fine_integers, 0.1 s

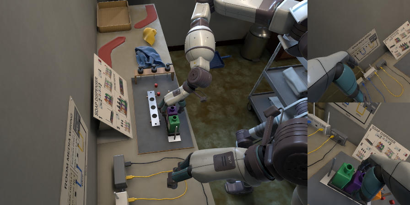R 599 -54 114, 1 1 -100, 99 14 1, 61, tips 22 17 153, 34 98 155, 9 99 155. L 567 414 513, 0 0 -100, -100 0 0, 119, tips 21 13 152, 30 -130 154, 6 -130 154. Base. Camera 686 579 1054, 1 -59 -81, -100 -2 0
59927,-5371,11409,-20589,-23712,-178,6099,2170,1728,15344,3404,9839,15477,934,9894,15480,56653,41351,51303,22205,-22201,-7,11900,2136,1350,15194,2994,-12958,15361,581,-13009,15448,0,0,0

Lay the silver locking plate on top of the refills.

60094,-5520,14858,-20592,-23713,-172,6008,2170,1809,15343,3407,9815,15475,932,9873,15476,56628,41371,51312,22207,-22202,-4,11900,2136,1349,15194,2994,-12958,15361,582,-13009,15449,1,2,1
